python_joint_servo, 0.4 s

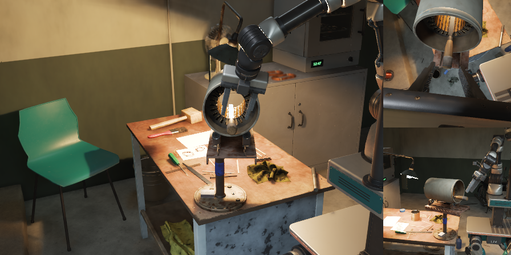R joints -73 9 2 109 -34 61 -59, 266 390 423, 49 -4 -87, -45 -87 -21, 63. Torso joints 274. Camera -844 960 868, 87 -33 -37, -37 -93 -4
arm.servo_j([-1.266, 0.160, 0.033, 1.905, -0.588, 1.059, -1.026])
arm.gripper.move(0.063)
torso.move(0.274)

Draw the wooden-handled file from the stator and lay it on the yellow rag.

arm.servo_j([-1.236, 0.227, -0.051, 1.977, -0.632, 0.880, -1.042])
arm.gripper.move(0.056)
